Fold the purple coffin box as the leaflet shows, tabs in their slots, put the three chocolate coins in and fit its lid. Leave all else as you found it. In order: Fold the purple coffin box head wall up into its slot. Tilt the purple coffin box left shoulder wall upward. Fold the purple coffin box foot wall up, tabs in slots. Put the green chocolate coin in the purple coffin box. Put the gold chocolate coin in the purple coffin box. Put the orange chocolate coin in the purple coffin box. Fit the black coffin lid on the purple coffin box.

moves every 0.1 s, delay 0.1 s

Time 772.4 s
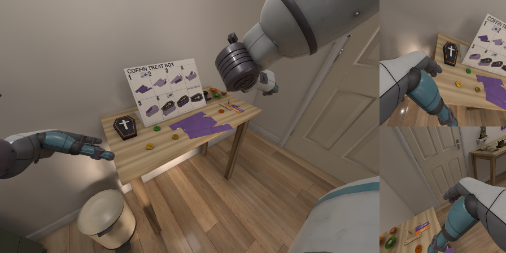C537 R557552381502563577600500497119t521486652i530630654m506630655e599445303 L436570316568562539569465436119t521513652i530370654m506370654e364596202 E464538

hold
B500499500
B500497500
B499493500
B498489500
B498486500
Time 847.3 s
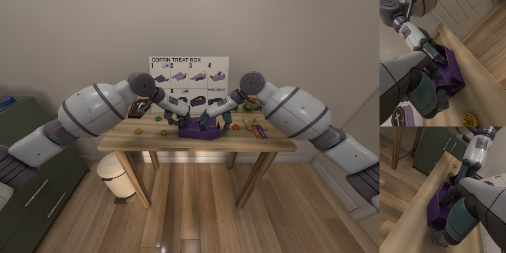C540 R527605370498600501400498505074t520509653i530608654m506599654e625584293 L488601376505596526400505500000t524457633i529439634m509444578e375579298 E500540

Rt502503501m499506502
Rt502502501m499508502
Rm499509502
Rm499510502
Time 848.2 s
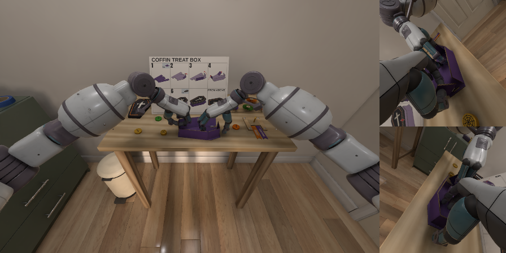C540 R528605370498600501400498505076t521510653i530610654m506604654e625584293 L488602376505596526400506499000t524457633i529439634m509444578e375579298 E500540

Ri499494501m499513502 L501505499507497499500
Rt503498501 L502505498509498502500
Rt503498501i499494501 L502505498509498503500
L502505499508498503500
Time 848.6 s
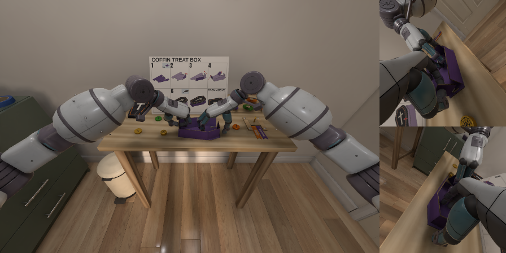C540 R528605370498600501400498505079t521509653i530609655m506608654e625584293 L488602375505594535400507496000t524457633i530439634m509444578e372580295 E500540

Rt503497500
hold
Rt503497500i500495500 L500504502500500500500
hold
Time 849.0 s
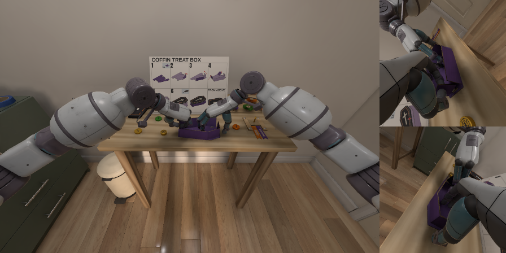C540 R528605370498600501400498505080t521509654i530608655m506610655e625584293 L489602374502591542400505495000t524457633i530439634m509444578e371581294 E500540

Rm500507501
Rt503497500m500506502 Lt504489496i502512492
Rm500505502 Lt504486494i502514490
Rm500504502 L500504502500501501500t504485494e499496501
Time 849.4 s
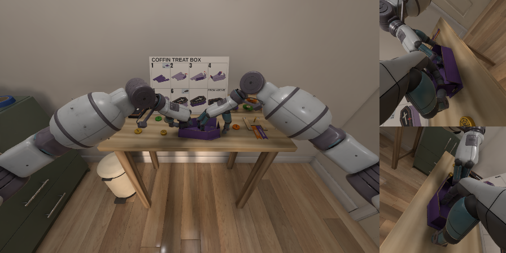C540 R528605371498600502400498505081t521508654i530608655m506612655e625584293 L489602374502591542400505495000t524457633i529439634m509444578e371581293 E500540

Rm500503501 L500505502
L500505502499501501500
Rm500502501 L500506501499500501500
Rt502497499i499496499 L500506500499500502500
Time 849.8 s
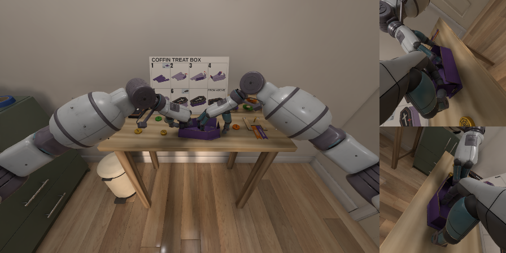C540 R527605371498600502400498505081t521508653i530607655m506611655e625584293 L489602374502591542400504496000t524457633i529439634m509444578e371580294 E500540

Rm500501501 L501507500
Ri499497500 L501507500499500502500
Rt502498500m500500502 L500507500
L500507501499500502500
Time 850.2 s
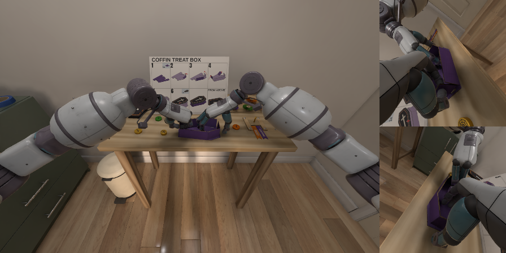C540 R527605371498600502400498505082t522507652i529607654m506611654e625584293 L489603373500591542400502496000t525457633i529439634m509444578e371580294 E500540

Rt502499501i500498501m500499502 L500508501
Rm500498502 L500511502
L500513502
Ri501499501m500497502 L500514502500500500500
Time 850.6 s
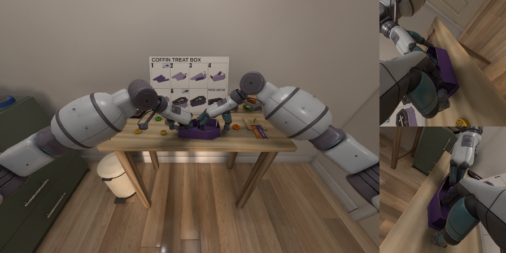C540 R527605371498600502400498505081t522507653i529607654m505612654e625584293 L489604372499591542400500497000t526457633i529439634m509444578e371580294 E500540

Rm500497501 L500513502
Ri501499500m501496501 L500513503
Rt501499500i501499500 L500510503
Rm501496501
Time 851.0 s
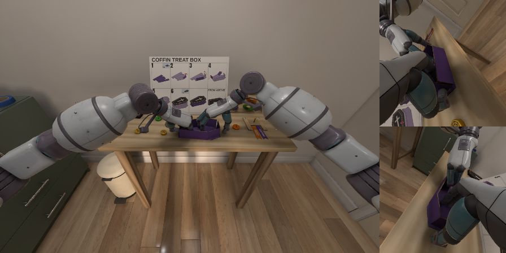C540 R527605371498600502400497505081t522507653i529607655m506611655e625584293 L489607372499591542400501497000t526457633i529439634m509444577e371581293 E500540

Rt502500500m500496501
hold
Ri501499500
Rm499495501 L499511503
L499513503
Ri501500501
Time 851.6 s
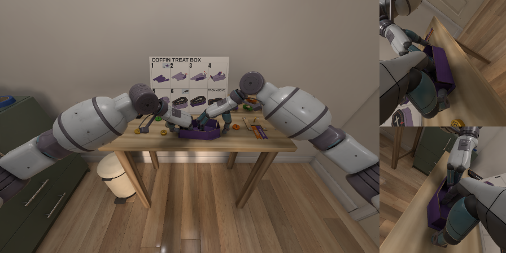C540 R527605371498600502400498505081t521507653i530607654m506610654e625584293 L489607372499591542400500497000t526457633i529439634m509444577e371581293 E500540

L499513503t500484493i503513492
R503522502
Rm499494501
Ri501500500
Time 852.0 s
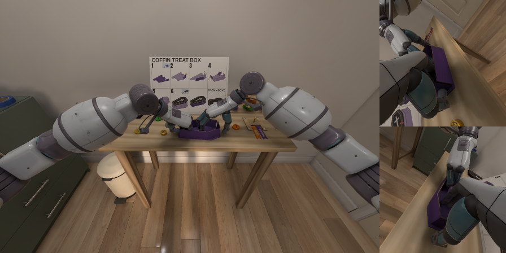C540 R527605371497600502400497505081t521507653i530608655m506610655e625584294 L489608371499591542400500497000t525457633i528439634m509443577e371582293 E500540

Rt502501501
Rm499493501 Lt501485493
R503519501 L499510504t500493497i501506497m500500501
R505513500 L499506503t500501500i500501500
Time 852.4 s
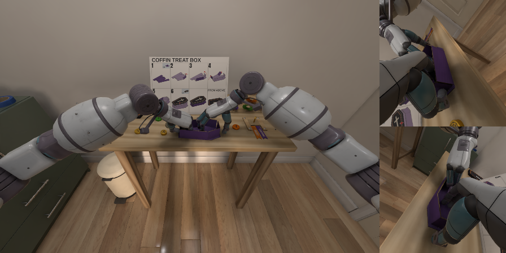C540 R527605371498600502400498505081t521507654i530608655m506610655e625584294 L489608371499591542400500497000t525457633i528439634m509443577e371582293 E500540

R505510500 L499504502500499500500i500499500
R504509501499501496500t501500500i501500500m500492501 L498503502t500501500
R503507501t499500500m500491501 L497503502t500501500i500499500
R503506501t499499499i499500500m500490500 L497503502t500502500i500498501
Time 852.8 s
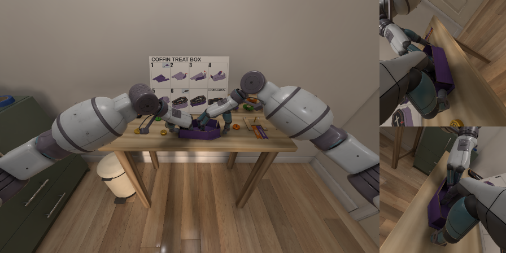C540 R528605370498600502400498505081t523508654i531608655m505611655e626583292 L489607370498590543400500496000t525459633i528437634m509443577e371581292 E500540

R503501501499500497500m500490500 L496501502t500506500i499494501m500501502
R502493501 L495499502t500508500i498485501m500501506
R501481500t499500500 L495495501t499509500i497482500m500502510
R500469500m500504499 L497491500t499510500i498484500m500502515
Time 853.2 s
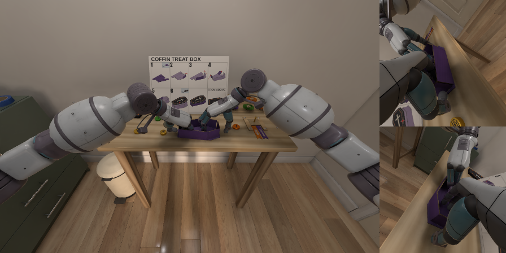C540 R529601369500600501400500505077t522507653i530608655m505601655e625581293 L487606370498591542400500496012t525466633i526424635m509444582e369580291 E500540

R504467498500502499500m500506499 L499486500t499510502i498489500m500501510
R511472495501504499500m500506500 L500480501t498511507i499490500m500500508
R522479490503508500500e523487484 L501474500t498507505m500500502
R532486486504511501500m500502500e534489471 L500470500t500503502
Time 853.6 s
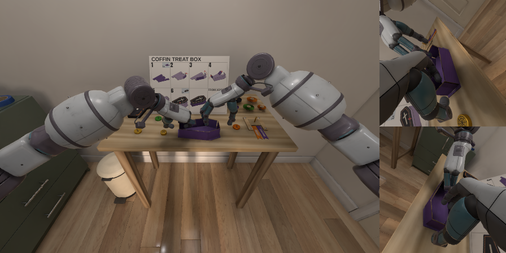C540 R532590368501600502400501509079t521508653i530608655m505607655e627577294 L487600370498591542400500496028t523477637i525411635m509446594e370578292 E500540

R538490482505513501500 L492472504497498499500t501500498m500500499
R540491481506514501500 L479481512493496499500t501498496
R541490481506515500500 L466491521490493499500t501498496
R541491481506515500500 L460497524489492499500t500497497e491488497
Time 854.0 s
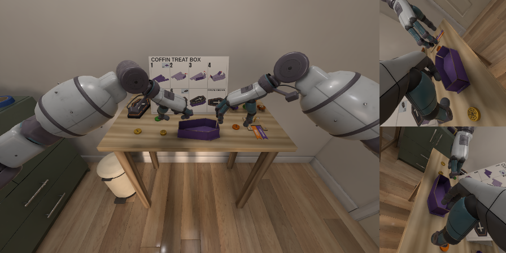C540 R547585361502599510404499528080t521508653i530608655m505608654e642573280 L481590374498593537400501492030t524478636i525409635m509446593e369573294 E500540

R541491481505515501500 L458500525488491499500
R542490481505515501500 L458500527488491499500
R542490481506515501500 L462500531488491498500
R542491481506515500500e530466443 L466502535488491498500
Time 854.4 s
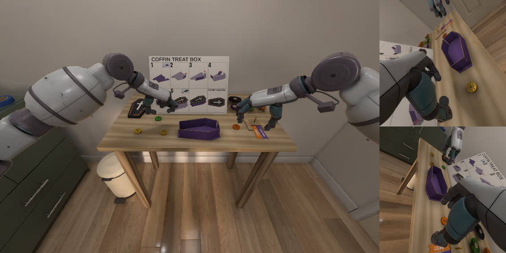C540 R564581354504598518412495548080t521508653i530608655m505608654e657566260 L464590384497598520402501480027t524475634i525409635m509446593e366569293 E500540

R540491481506515500500 L474512532489491498500
R538491483505514500500 L482525524490492498500
R531493485504512501500 L491532514492493498500
R524495489503509501500 L495528508494495498500
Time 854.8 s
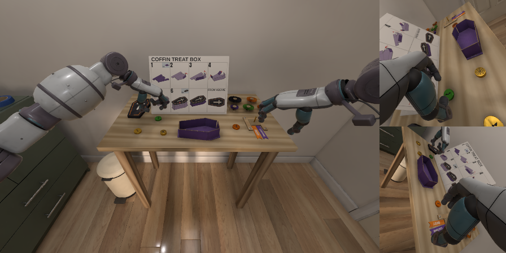C540 R582577346509596525426489566080t521508653i530608655m505608654e669548232 L454598395499600503406500467027t524475634i525409635m509446593e371571297 E500540

R514497493502505500500 L499518503497497499500
R506499497 L500508501
hold
R501501501500500500500
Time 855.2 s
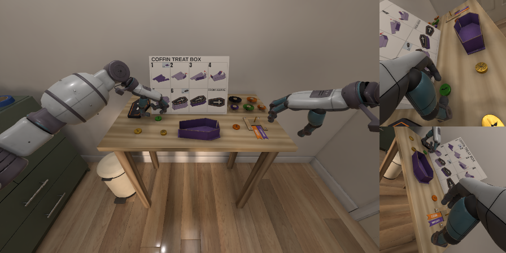C540 R586576344510596527429488569080t521508653i530608655m505608654e670542226 L454603395501600500407500465027t524475634i525409635m509446593e371573297 E500540

hold
R500500500
Rt500499500i500502500m500498500
Rt500494501i498507501m500483495
Rt500487500i495515500m501462477
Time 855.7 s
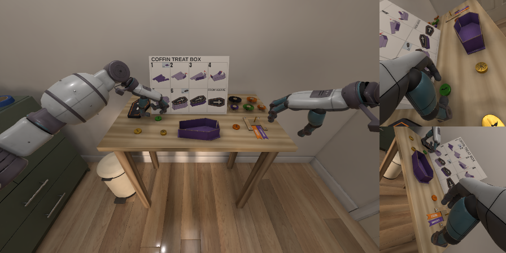C540 R586576344510596527429488569080t521508653i530608655m505608654e670542226 L454603395500600500406500465027t524475634i525409635m509446593e371573297 E500540

Rt500483499i493514499m503451450
Rt500485498i494513497m503464446
Rm502484463
Rt500496499
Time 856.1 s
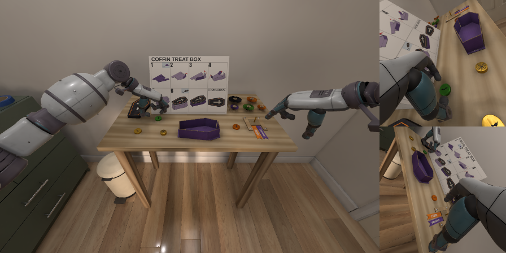C540 R586576344510596527429488569082t521489652i522626654m508556602e670542226 L454603395500600500406500465027t524475634i525409635m509446593e371573297 E500540

Rm500500496
Ri500501500m500500498
hold
hold
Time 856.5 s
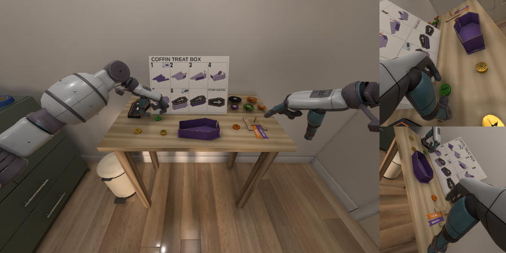C540 R586576344510596527429488569085t521486652i522630653m508555593e670542226 L454603395500600500406500465027t524475634i525409635m509446593e371573297 E500540

hold
L503507503e502499502
L505514507
L505519508
L504519506
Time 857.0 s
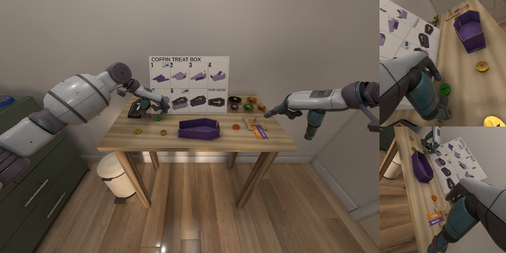C540 R586576344510596527429488569085t521486652i522630653m508554593e670543226 L455605397500600500406500465027t524475634i525409635m509446593e372573298 E500540

L502515503
L500511501
hold
hold
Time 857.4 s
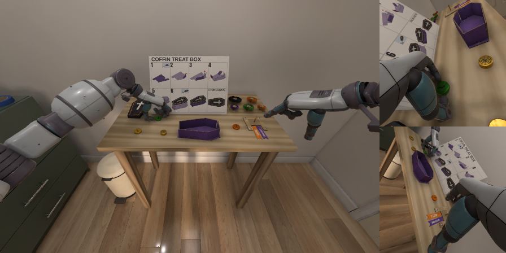C540 R586576344510596527429488569085t521486652i522630653m508554593e670543226 L456611398501600500406500465027t524475634i525409635m509446593e374575298 E500540

Li500501500m500500499
Lt500498500i500503500m500500497
Lt501495499i501506500m500501496
Lt501496499i501505500m500500496
Lm500500496
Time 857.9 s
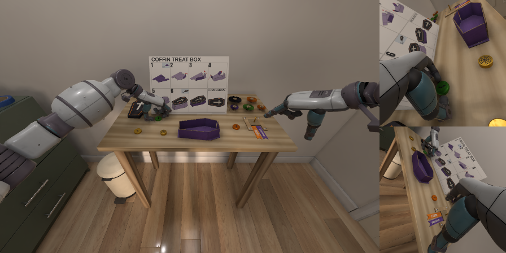C540 R586576344510596527429488569085t521486652i522630653m508554593e670543226 L456611398501600500407501464025t524474633i525411634m509446591e374576298 E500540

Lt500498499i500502500m500500496
L500501499t500499500m500500496
L499494499t500499500m500500496
L499483500t500499501i500502501m500500496
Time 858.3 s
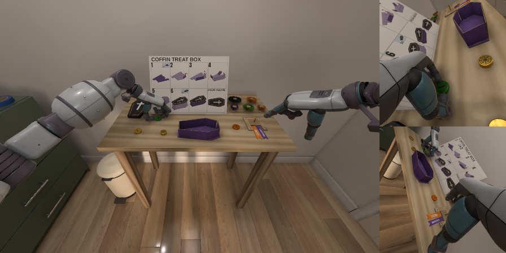C540 R586576344510596527429488569085t521486652i522630653m508554593e670543226 L456611398501600500407501464019t525470632i526415633m509446586e374576298 E500540

L500470499t500498500m500499497
L501476499t499501501i499499501m500500502
L501489499t499497500i500501501m500500511
Lt499496501i500504501
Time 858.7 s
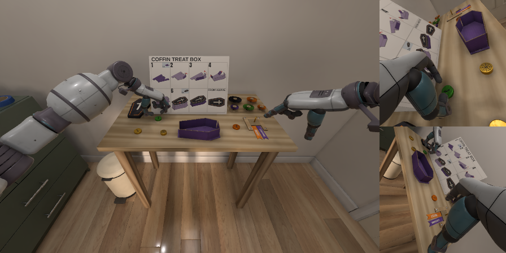C540 R586576344510596527429488569085t521486652i522630653m508554593e670543226 L456603398500600500407500464018t525469633i526416635m509445582e374572299 E500540

hold
Lt500496500i500505500
L499499499500502500500t500505500i499494500
L498499497500507500500t500509500i499490500
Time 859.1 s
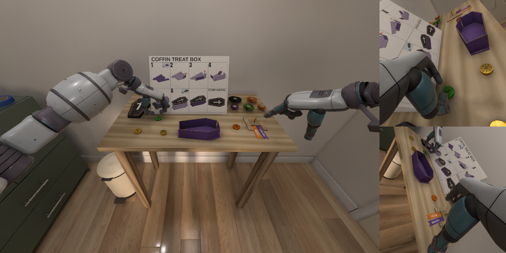C540 R586576344510596527429488569085t521486652i522630653m508554593e670542226 L456603398500600500406500465012t524465634i526420636m509446593e374572299 E500540

L496500495500511500500t500510500i499489500
L495500495500513500500
L495500496500510500500
L498500498500505500500
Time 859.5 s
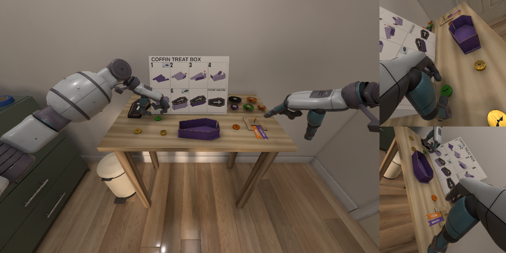C540 R586576344510596527429488569085t521486652i522630653m508554593e670543226 L455602396500600500403500477026t524474633i525409636m509446593e374572299 E500540

hold
hold
hold
L503507503
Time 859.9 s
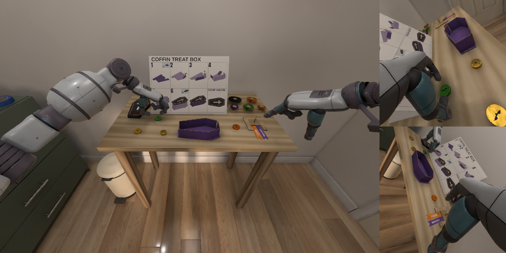C540 R586576344510596527429488569085t521486652i522630653m508554593e670543226 L454602396500600500402501482027t524475633i525409636m509446593e375572300 E500540

L505514506
L506519506
L504518504
L502515502
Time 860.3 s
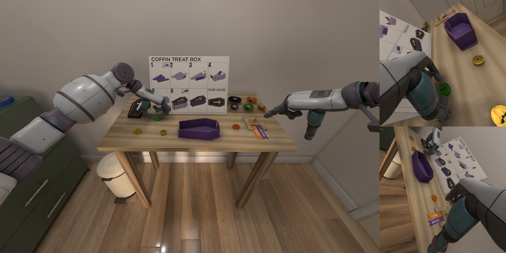C540 R586576344510596527429488569085t521486652i522630653m508554593e670542226 L456608397500600500402500481027t524475633i525409636m509446593e377574300 E500540

L501511500
L500506500
hold
hold
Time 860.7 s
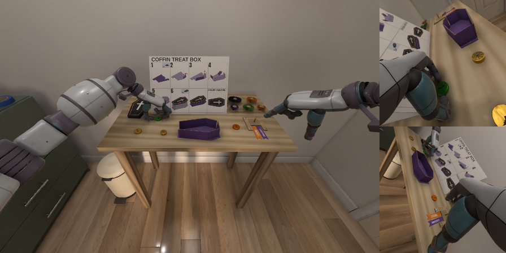C540 R586576344510596527429488569085t521486652i522630653m508554593e670543226 L456611398501600500402501481027t524475633i525409635m509446593e378576300 E500540

hold
Lt500496500i500503501
Lt500495500i500504501
hold
Lt500497500i500505501
Lt500498500i500505501
